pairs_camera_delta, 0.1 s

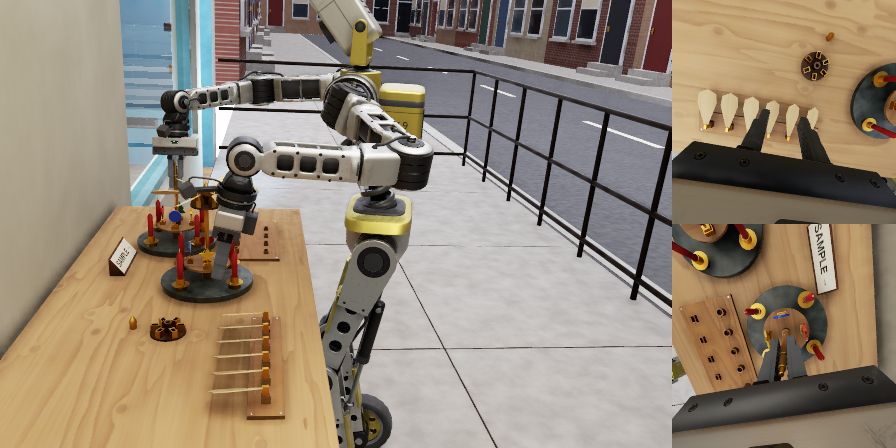R -419 -107 1588, -3 99 12, -99 -2 -12, 9. L -209 77 1090, -26 92 30, -6 -32 94, 40. Base. Camera 610, 5 -94 -33

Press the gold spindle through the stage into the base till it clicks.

R: rotation rx=+0.0 ry=-0.1 rz=+0.0 grip=+17 | L: position x=+0 y=+0 z=+0 rotation rx=+0.0 ry=+0.0 rz=-0.1 | base forward=+0 left=+0 turn_left=+0.0
